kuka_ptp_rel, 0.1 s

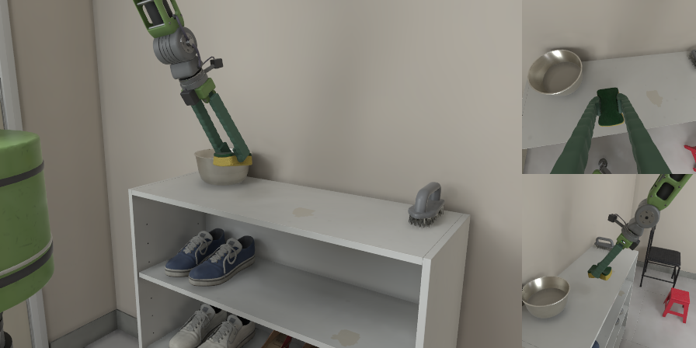R joints 59 35 119 -20 -6 7, 415 -547 998, 30 -43 -85, -72 -69 9, 41. Torso joints 90. Camera -798 -425 1224, 96 -16 -23, -16 -99 0

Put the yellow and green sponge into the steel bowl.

PTP_REL {A1 -2.10, A2 0.66, A3 -3.22, A4 -0.51, A5 3.86, A6 2.24}
GRIP(38.6)
